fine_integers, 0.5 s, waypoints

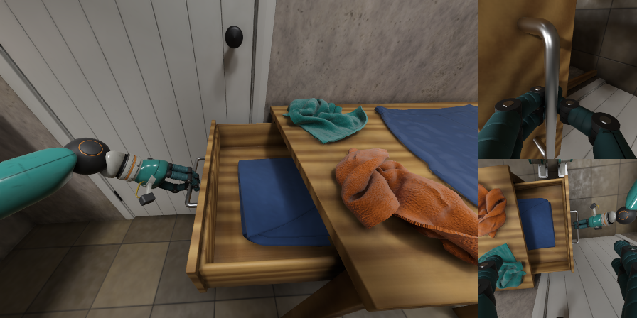R 440 22 1171, 0 0 -100, 0 100 0, 126, tips 0 -75 146, 12 74 147, -12 74 147. L 493 128 698, 25 -71 -66, -3 67 -74, 0, tips 0 -1 142, 12 -3 145, -12 -5 146. Base. Head 0 40. Camera 194 0 1048, 77 0 -64, 0 -100 0
43959,2240,117065,-5,31367,74,12610,0,-7488,14559,1152,7363,14674,-1151,7363,14674,49319,12798,69767,-1832,26697,-11774,0,0,-94,14239,1151,-250,14506,-1152,-530,14648,0,0,0,13,6990

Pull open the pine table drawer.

43856,2332,117175,-3,31398,0,12610,0,-7487,14560,1151,7360,14675,-1152,7360,14675,49122,14100,69765,-1948,26682,-11711,0,0,-1908,12972,1152,1500,13526,-1152,1541,13548,4,-2,4,16,6988
